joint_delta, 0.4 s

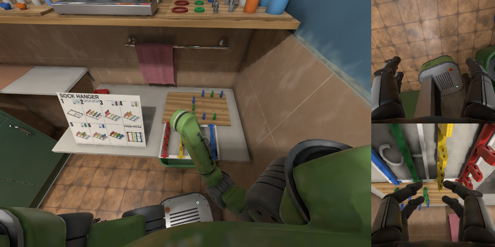R joints -28 -15 44 109 97 149 59, 469 -92 918, 49 -13 -86, 26 97 0, 40, tips 18 -28 146, 18 28 146, -18 27 146, -18 -27 146. L joints 90 -42 45 94 41 -120 106, 83 440 684, 0 0 -100, 91 -42 0, 126, tips 18 74 147, 18 -74 147, -18 -74 147, -18 74 147. Torso joints 638. Base. Head -12 54. Camera 102 -14 1475, 57 -12 -81, -20 -98 0

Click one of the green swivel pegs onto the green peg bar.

R621644409429633395513501i500501500m500501500r500498500 B500500500
